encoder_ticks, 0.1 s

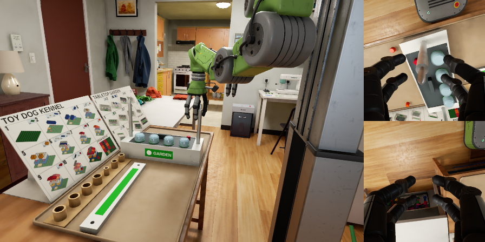R joints 81 12 61 27 137 123 -26, 164 -708 240, 0 0 -100, 13 99 0, 26, tips 18 -21 146, 18 21 146, -18 21 147, -18 -21 146. L joints -62 -3 63 43 46 -129 3, 298 -209 215, 0 0 -100, 26 96 0, 60, tips 19 38 147, 18 -38 146, -18 -37 147, -18 38 147. Torso joints 832. Base. Camera 146 677 453, 23 -93 -29, -97 -25 3
2968,2185,2738,2355,3611,3451,1753,26,18,-21,146,18,21,146,-18,21,147,-18,-21,146,1344,2009,2765,2537,2569,586,2077,60,19,38,147,18,-38,146,-18,-37,147,-18,38,147,832,0,0,2048

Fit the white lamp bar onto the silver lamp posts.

2968,2185,2736,2355,3612,3450,1754,26,18,-22,147,18,21,147,-18,21,146,-18,-20,146,1350,2008,2827,2512,2614,518,2110,60,19,38,147,18,-38,146,-18,-38,147,-18,38,147,832,0,0,2048
